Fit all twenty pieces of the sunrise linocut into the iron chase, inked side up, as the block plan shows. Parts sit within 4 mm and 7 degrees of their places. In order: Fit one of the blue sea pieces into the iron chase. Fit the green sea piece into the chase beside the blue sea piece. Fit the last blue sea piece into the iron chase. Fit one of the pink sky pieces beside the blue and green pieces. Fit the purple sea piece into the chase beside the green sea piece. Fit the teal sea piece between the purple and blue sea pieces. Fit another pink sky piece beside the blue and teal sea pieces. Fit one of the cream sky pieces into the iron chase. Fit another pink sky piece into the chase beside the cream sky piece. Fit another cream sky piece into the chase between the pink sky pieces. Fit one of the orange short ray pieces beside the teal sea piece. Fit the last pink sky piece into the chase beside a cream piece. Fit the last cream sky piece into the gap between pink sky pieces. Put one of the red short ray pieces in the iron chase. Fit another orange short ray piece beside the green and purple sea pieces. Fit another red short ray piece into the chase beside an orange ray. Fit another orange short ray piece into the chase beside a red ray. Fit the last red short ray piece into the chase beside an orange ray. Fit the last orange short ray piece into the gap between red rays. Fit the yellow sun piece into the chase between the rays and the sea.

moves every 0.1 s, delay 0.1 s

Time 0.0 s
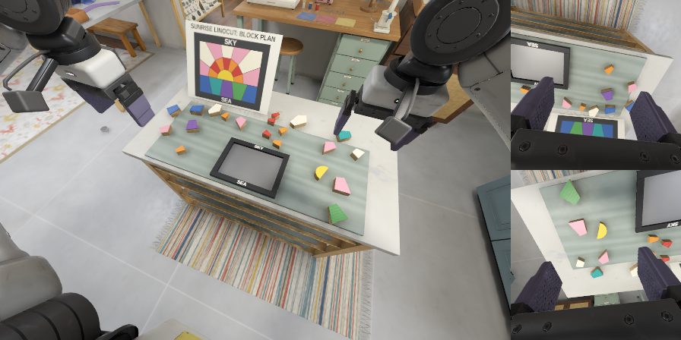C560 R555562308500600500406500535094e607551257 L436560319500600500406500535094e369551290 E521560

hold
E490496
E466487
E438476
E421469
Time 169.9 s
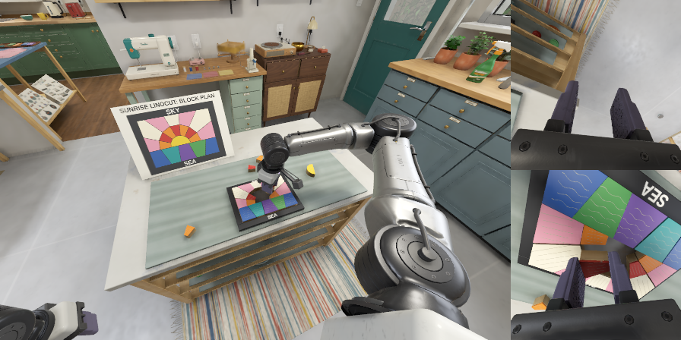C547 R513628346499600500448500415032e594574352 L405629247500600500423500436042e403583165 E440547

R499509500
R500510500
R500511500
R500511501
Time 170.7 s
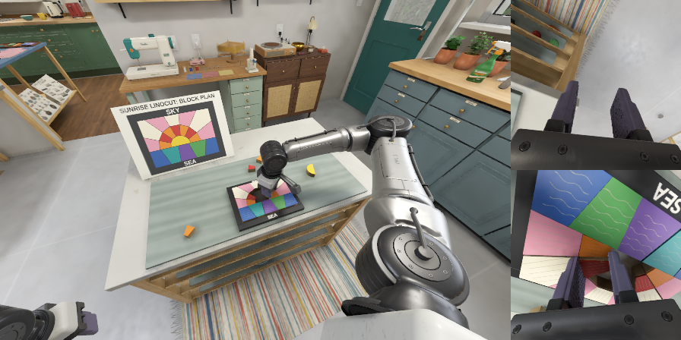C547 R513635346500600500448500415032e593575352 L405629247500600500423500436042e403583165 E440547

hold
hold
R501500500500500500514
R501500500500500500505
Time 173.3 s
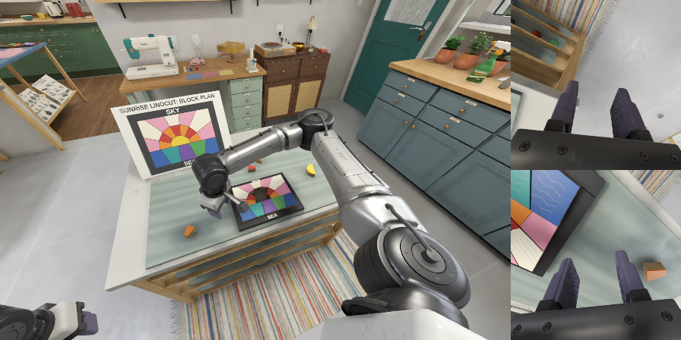C547 R468627321500600500462500408047e540575359 L405628247500600500423500436042e403583165 E440547

R460504478500496500500
R465504481500496500500e462501487
R473505485500496501500e471498489
R480504489500496501500e479501491
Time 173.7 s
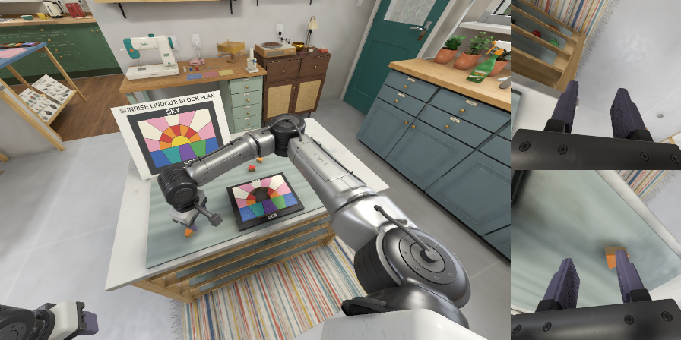C547 R451629312501600500467501406047e520576354 L405629247500600500423500436042e403583165 E440547

R487504493500497500500e487504494
R491503496499498500500e492503496
R496503498e496501498
hold
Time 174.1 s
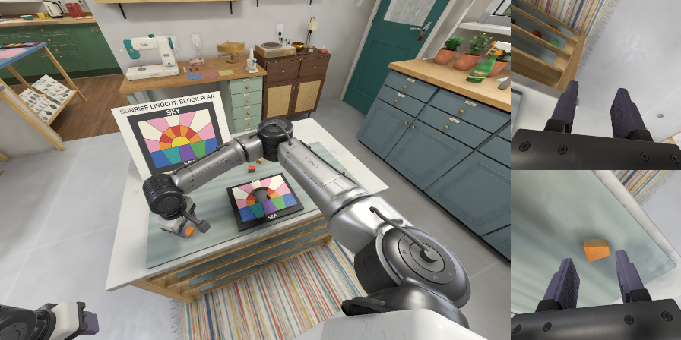C547 R444631308500600500471500404047e513577351 L405629247500600500423500436042e403584165 E440547

hold
hold
R500504500
R500508500
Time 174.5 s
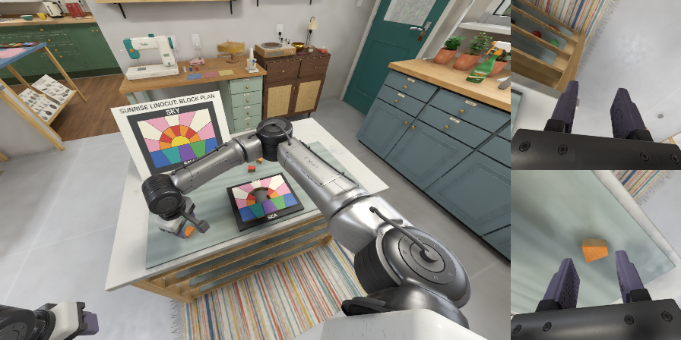C547 R444631308500600500471500404047e513577351 L405629247500600500423500436042e403583165 E440547

R501511500
R501512500
R500512500
R500510500501500501500
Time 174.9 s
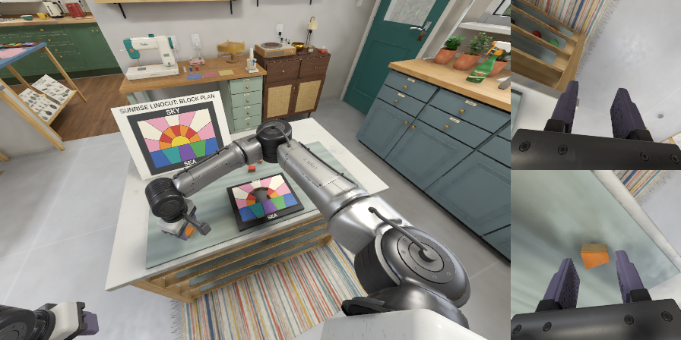C547 R444635308500600500471500404047e513579351 L405629247500600500423500436042e403583165 E440547

R500507500
R500504500
hold
hold
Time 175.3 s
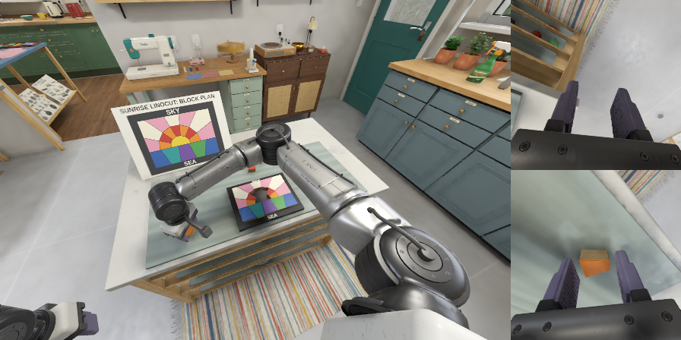C547 R444638308499600500471500404047e513581351 L405629247500600500423500436042e403583165 E440547

R500500500500499500480
hold
hold
hold
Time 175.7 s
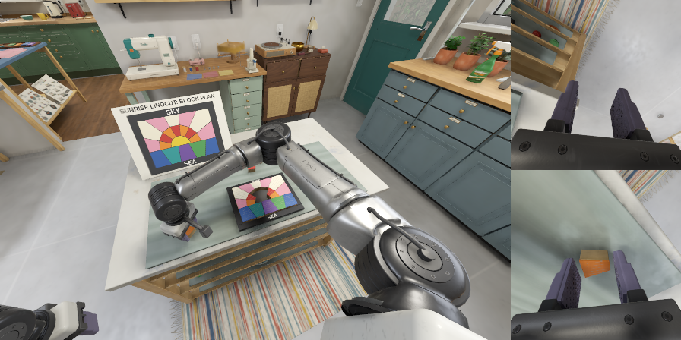C547 R444639308499600500472500404038e513581351 L405629247500600500423500436042e403583165 E440547

hold
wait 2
R500496500500501500493
R500492500500501500504
R500488500
